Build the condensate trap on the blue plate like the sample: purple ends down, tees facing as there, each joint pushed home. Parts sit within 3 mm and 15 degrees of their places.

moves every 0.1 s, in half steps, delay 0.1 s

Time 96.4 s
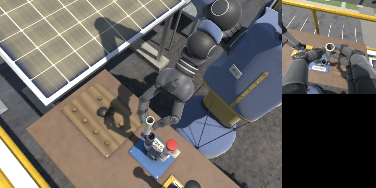C561 R522653312456570444419496559017t500481675i515521678m485519677e527583462

hold
R514502504497500501500
R526508506493500500500
R530510508
R527510509496500500500
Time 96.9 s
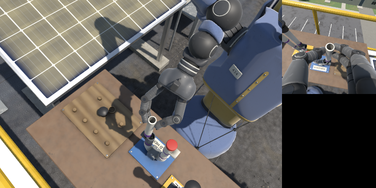C561 R525654313456569442419498559017t500481675i515521677m485519677e527583463

R520508505
R512508503498500499500i500472488m500474489
R507508500
R504512500
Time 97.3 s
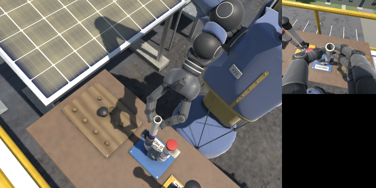C561 R529656314456567441419500559017t500480675i515521678m485519677e526584463

R504516500
R503516499e493508500
R503518499e495506501
Rt500532483i500473488m500473488
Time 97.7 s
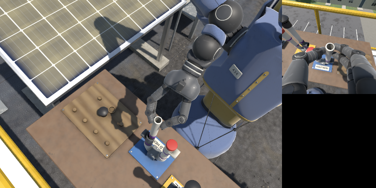C561 R529658314456567440419500559017t500481675i515521677m485519677e526584463

hold
hold
R499504497
R499494497
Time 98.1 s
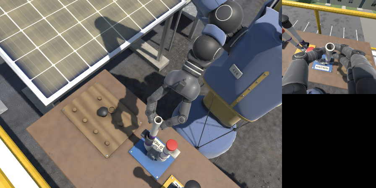C561 R529658314456567440419500559017t500481675i515521677m485519677e526584463

R498492496
R496490495
hold
R503494499
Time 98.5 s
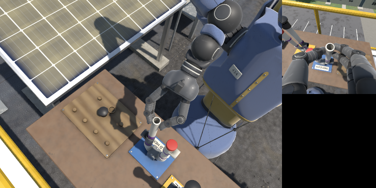C561 R528657313456568441419500559017t500481675i515521677m485519677e526584463

hold
hold
R503498502499500502500
R505500503
